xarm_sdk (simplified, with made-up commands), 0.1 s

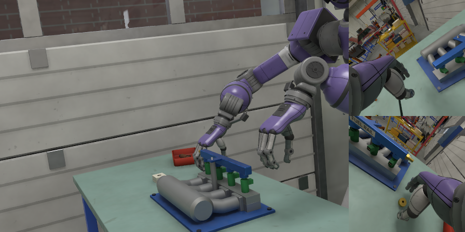R 514 -251 44, 0 -1 -100, 100 -5 0, 66, tips 15 6 124, 21 87 126, 4 87 125, -13 88 122. L 586 172 159, 0 0 -100, -100 7 0, 37, tips 15 -21 124, 21 -73 126, 4 -73 125, -13 -73 122. Camera 1187 887 437, -43 -89 -15, -89 45 -12
right.set_servo_cartesian([514.2, -251.2, 43.9, 180.0, 0.4, 86.9])
right.set_gripper_position(588)
right.move_thumb(14.7, 5.9, 124.2)
right.move_index(20.9, 87.3, 125.6)
right.move_middle(4.2, 87.4, 125.2)
right.move_ring(-12.6, 88.0, 121.7)
left.set_servo_cartesian([586.0, 172.3, 158.7, -179.9, 0.1, -94.1])
left.set_gripper_position(328)
left.move_thumb(15.2, -20.6, 124.2)
left.move_index(20.9, -72.7, 125.8)
left.move_middle(3.7, -72.5, 125.2)
left.move_ring(-12.8, -72.6, 121.8)

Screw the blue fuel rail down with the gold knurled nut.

right.set_servo_cartesian([515.0, -251.7, 38.4, 180.4, -0.2, 86.9])
right.set_gripper_position(426)
right.move_thumb(14.8, 17.2, 124.2)
right.move_index(20.9, 77.7, 125.6)
right.move_middle(4.2, 77.2, 125.2)
right.move_ring(-12.6, 77.8, 121.7)
left.set_servo_cartesian([585.9, 172.2, 158.4, -180.0, 0.1, -94.1])
left.set_gripper_position(329)
left.move_thumb(15.4, -20.6, 124.2)
left.move_index(21.3, -72.7, 125.8)
left.move_middle(3.7, -71.7, 125.3)
left.move_ring(-12.8, -72.2, 121.8)
